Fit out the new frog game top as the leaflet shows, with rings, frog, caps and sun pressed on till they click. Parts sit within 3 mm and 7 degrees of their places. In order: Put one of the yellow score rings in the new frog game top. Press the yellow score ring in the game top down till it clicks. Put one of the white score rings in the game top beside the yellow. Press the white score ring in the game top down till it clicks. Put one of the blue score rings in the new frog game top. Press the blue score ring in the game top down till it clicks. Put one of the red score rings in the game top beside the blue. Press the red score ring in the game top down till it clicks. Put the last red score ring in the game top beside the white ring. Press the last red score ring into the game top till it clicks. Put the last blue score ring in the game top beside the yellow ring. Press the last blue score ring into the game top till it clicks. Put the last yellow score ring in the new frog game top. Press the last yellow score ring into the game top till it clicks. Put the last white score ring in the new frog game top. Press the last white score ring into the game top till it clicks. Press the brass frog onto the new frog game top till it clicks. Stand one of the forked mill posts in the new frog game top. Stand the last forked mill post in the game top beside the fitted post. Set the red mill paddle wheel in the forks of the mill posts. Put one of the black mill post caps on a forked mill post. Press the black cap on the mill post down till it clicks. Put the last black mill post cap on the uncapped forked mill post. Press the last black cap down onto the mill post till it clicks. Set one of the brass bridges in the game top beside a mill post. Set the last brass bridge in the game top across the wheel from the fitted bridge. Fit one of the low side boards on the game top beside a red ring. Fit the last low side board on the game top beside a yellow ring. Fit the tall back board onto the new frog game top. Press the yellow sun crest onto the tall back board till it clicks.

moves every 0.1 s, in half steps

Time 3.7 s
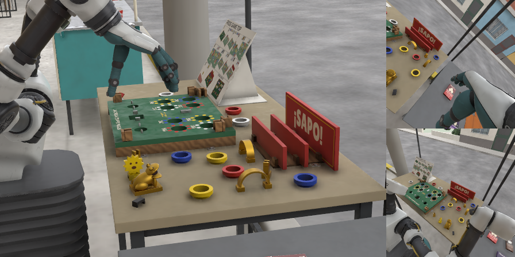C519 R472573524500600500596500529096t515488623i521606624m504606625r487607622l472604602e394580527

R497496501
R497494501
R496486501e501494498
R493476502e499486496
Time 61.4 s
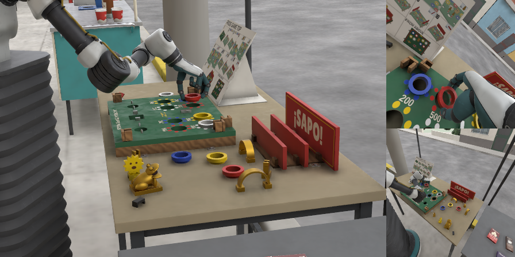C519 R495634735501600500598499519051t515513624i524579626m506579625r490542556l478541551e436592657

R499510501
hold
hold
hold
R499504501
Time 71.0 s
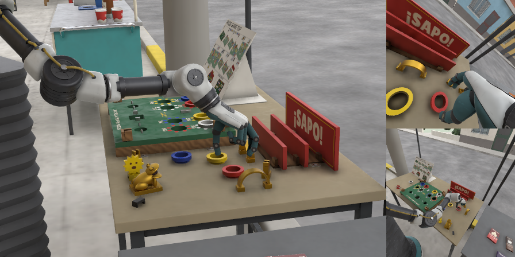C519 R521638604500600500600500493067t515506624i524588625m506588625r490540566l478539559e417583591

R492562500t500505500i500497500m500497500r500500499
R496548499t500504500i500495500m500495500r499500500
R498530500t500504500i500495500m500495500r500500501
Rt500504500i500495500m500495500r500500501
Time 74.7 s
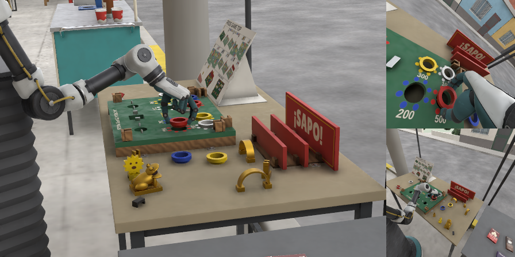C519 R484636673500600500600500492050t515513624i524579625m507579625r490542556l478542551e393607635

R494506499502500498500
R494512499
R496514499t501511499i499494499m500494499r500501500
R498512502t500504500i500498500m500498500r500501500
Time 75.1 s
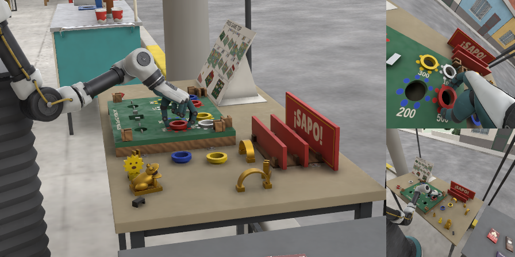C519 R484639672501600501600500492051t515513624i524579625m507579625r490543556l478542551e391608634

R498506502t500499500i500501500m500501500r500499500
Rt500497500i500503500m500503500r500499500
Rt500497500i500503500m500503500
hold
hold
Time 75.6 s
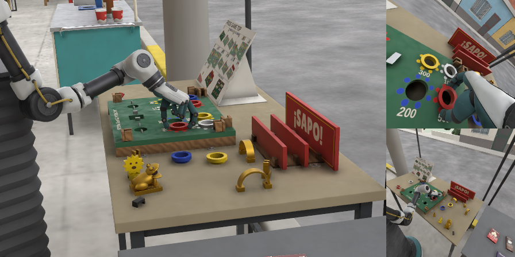C519 R484639672501600501600499492058t515509624i524583625m507582625r490542556l478542551e391608634

hold
hold
Rm500501500
R498498500
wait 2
R500486500498500502500m500501500
R500476502t500506500i500494500m500494500r500498510l501497509
R502474502t500512500i500488500m500489500
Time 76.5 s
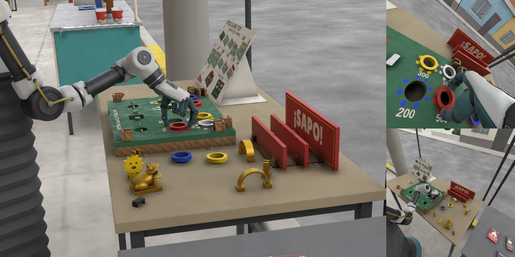C519 R484637672500600500600500492052t515512624i524580625m507579625r490540562l479539555e392608634

R498484502t500512500
Rt500505500i499498500m500498500r500501502
Rt500502500i500499500m500498500
Rt500502500i500498500m500498500
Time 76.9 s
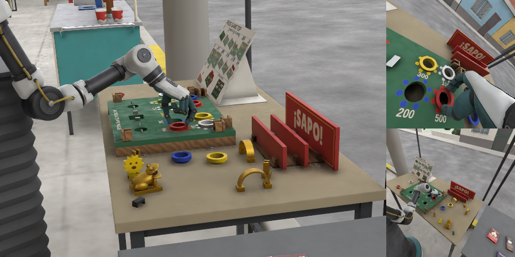C519 R484636672500600500600500492037t515521625i524573625m507573625r490540566l479539560e392607635

R498500502t501508498i500494499m500494499r500500498l500501498
R496510501t500503500i500499500m500499500r500499500l500501500
R494520499t500499500m500501500r500500501
R494528499r500500501l500500501
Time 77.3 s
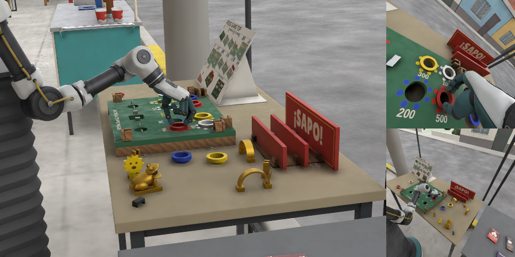C519 R484637673501600500600499492029t515526624i524569625m507570625r490540566l479540559e392608635

R492536498t500496501i500503501
R492538498t500495501m500502501
Ri500504501
Rt500493502m500502501
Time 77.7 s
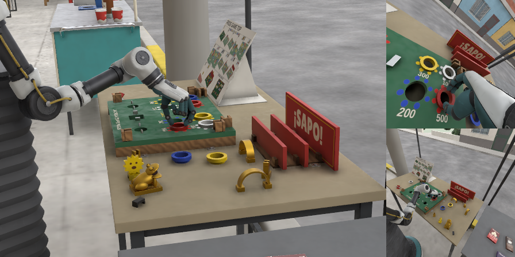C519 R484637673502600501600498492029t515526623i523570625m506571625r490540566l478539560e392608634

Rt500492502
Rt500492502i501504501
R494524499t500477501i501518500m499516501
R496502499t501470500i501525499m499523500
R499482496t500466500i500528499m499525500
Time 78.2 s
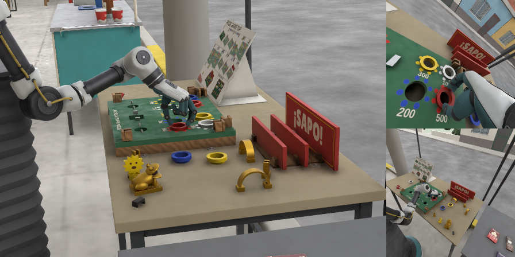C519 R484637672500600500600500492054t515515624i524584625m506583626r490540566l478539560e392608634

R500464492t500480499i500507500m500509500
R500460471t500503500i500496501m501497500
R499478438t500510501i500492501m501493500
R502496406t500509501
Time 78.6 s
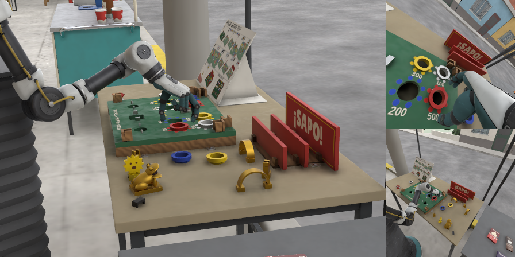C519 R484632667500600500600500492073t515501624i524590626m506589625r490540566l478539560e394607628

R506508389t500505500
R507514385
R505516384
R504512400
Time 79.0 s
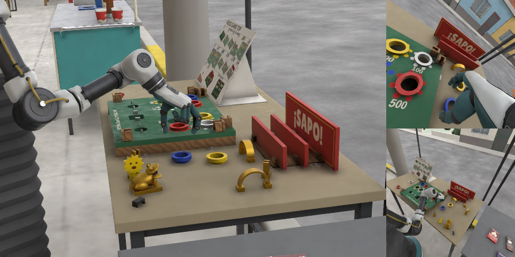C519 R486635644500600500600500492066t515506624i524588626m506588625r490540566l478539560e396602601

R502506425
R502502455
R500500482
R498500498
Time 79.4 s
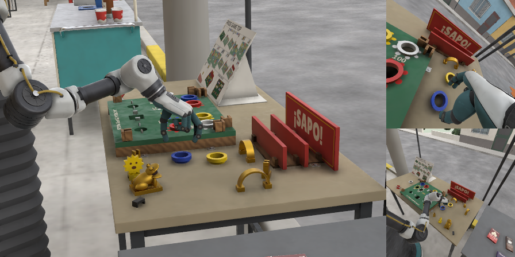C519 R486637633500600500600500492066t515506624i524588626m506588625r490540566l478539560e397595586

hold
hold
hold
R500526502
